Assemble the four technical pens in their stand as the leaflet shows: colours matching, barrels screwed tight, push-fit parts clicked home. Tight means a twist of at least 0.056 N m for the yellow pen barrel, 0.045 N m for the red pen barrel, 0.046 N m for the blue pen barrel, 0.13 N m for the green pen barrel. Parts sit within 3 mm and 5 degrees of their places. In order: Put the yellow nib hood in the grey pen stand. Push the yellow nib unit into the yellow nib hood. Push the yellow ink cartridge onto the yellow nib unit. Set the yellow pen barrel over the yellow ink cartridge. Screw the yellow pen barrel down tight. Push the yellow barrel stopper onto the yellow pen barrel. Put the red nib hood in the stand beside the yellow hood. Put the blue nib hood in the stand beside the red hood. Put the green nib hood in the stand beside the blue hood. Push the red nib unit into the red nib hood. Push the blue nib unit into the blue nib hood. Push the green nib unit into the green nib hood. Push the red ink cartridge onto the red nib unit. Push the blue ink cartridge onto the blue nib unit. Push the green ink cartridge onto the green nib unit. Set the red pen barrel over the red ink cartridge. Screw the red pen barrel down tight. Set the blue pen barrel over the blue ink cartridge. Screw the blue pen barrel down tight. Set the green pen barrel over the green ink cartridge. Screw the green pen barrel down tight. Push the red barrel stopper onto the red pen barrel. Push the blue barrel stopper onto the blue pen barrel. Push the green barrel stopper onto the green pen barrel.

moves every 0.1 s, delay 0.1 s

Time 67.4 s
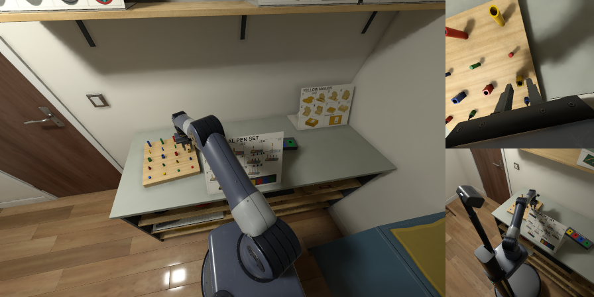C549 R446679399500600499595500531030e488582336 E491549

R501506499
hold
hold
R501499499500500500470
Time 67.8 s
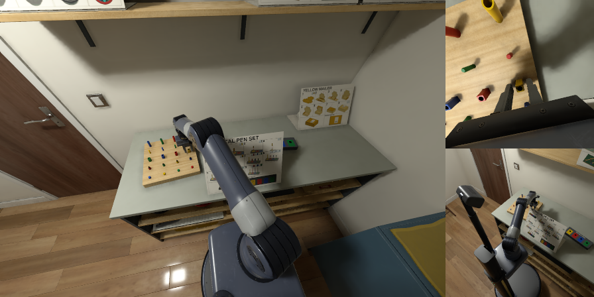C549 R446683399500600500595500531030e488584337 E491549

hold
hold
hold
hold
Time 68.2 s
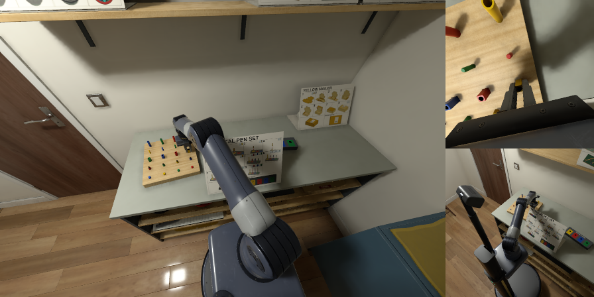C549 R446683399500600499595500531014e488584337 E491549

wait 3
R501488500
R503478500
R512475501500501500500
R523478503
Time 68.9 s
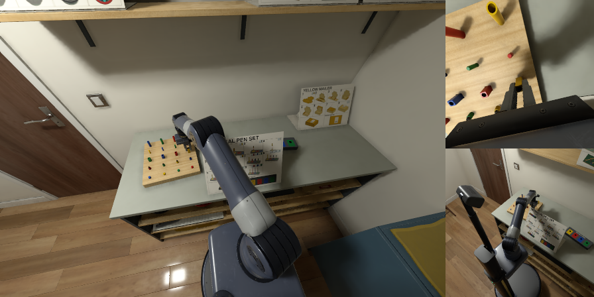C549 R446680399500600499595500531014e489582336 E491549

R535484505500502500500
R544490506500503500500
R550494507500503500500
R553496507500503500500
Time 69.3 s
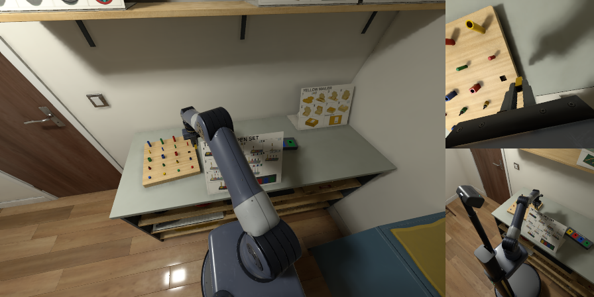C549 R458672402500600500596500528014e497573336 E491549

R555497508500503500500
R555497508500503500500
R555498508500503499500
R554498508500503499500
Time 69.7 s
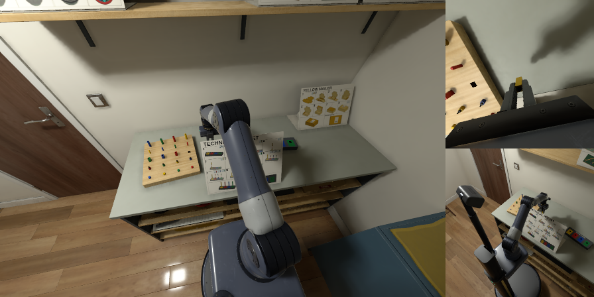C549 R484670406499600500597501523014e509567338 E491549

R554498508500504500500
R554498508500504500500
R554497507500503499500
R555497507500503499500
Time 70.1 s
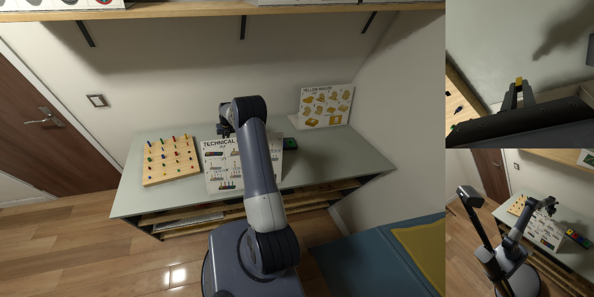C549 R507670410499600499598501518014e521565340 E491549

R555498508500503500500
R554498508500503500500
R554498508501503500500
R554498508500503500500
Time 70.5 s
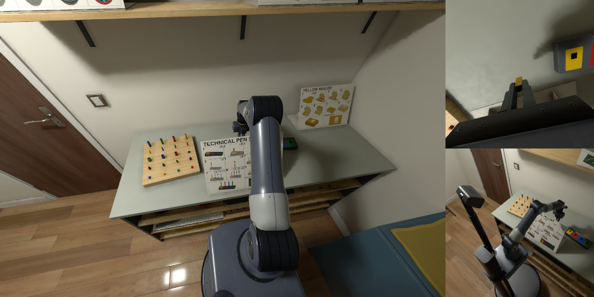C549 R528669414499600499599501514014e533566342 E491549

R553499508500503499500
R552500508500503499500
R547504506500503500500
R540509505500503500500
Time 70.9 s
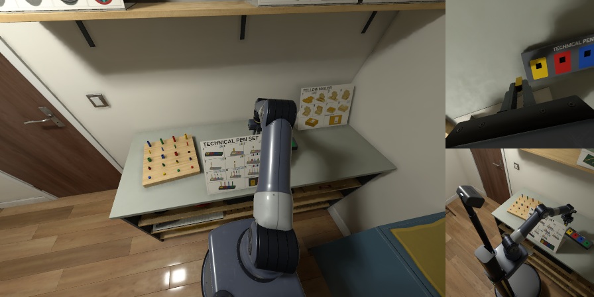C549 R555669418500600499600500509014e545571344 E491549

R526512503
R512511501
R504506500
hold
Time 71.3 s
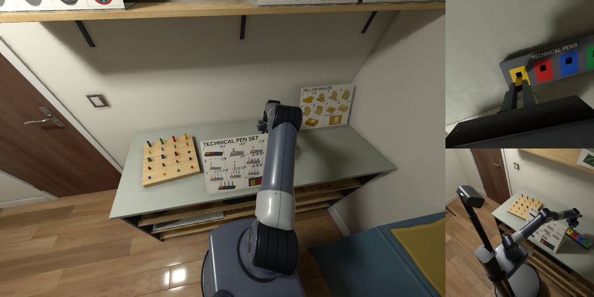C549 R567674420499600499600501506014e551577346 E491549

hold
R500499499
hold
hold
R499500499
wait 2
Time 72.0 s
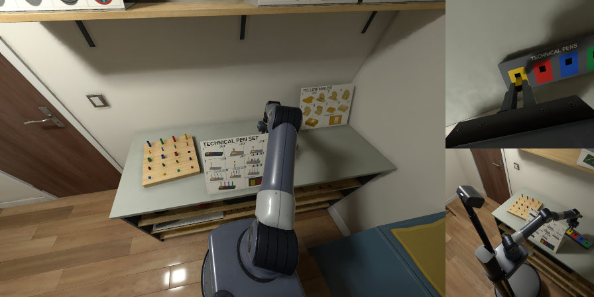C549 R567674420500600499600500506014e552578346 E491549

hold
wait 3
R499504501
R497508501501501500500
R498510500
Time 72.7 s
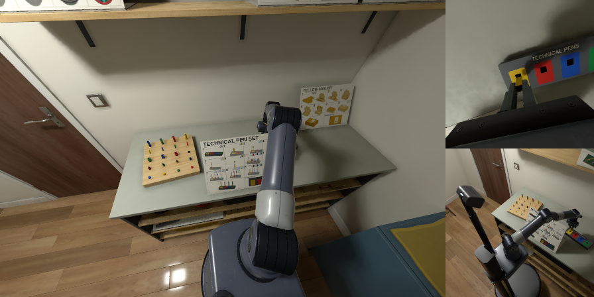C549 R567676421500600499600500506014e552578346 E491549

R499509499
R500507499
R500505500
R500506499
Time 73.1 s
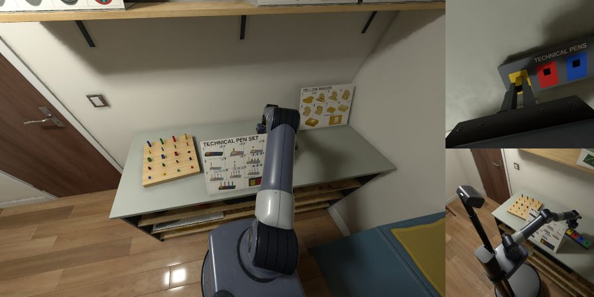C549 R566680421500600500600500505014e551580347 E491549

R500508499
R500509499
R500508499
R500505499
